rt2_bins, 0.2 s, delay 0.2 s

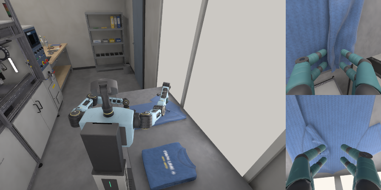R 595 -437 942, 8 2 -100, 95 30 9, 36, tips 18 -26 131, 19 26 131, -19 26 131, -19 -26 131. L 354 -71 847, -38 -12 -92, -88 -27 40, 33, tips 19 25 131, 19 -24 131, -19 -24 131, -19 24 131. Base. Camera -570 -239 1810, 83 2 -56, 3 -100 1

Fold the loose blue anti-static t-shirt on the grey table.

0 128 128 128 128 128 128 173 128 128 128 128 128 128 128 128 128 128 128 128 128 127 129 128 125 128 170 128 128 128 128 128 128 128 128 128 128 128 128 128 128 128
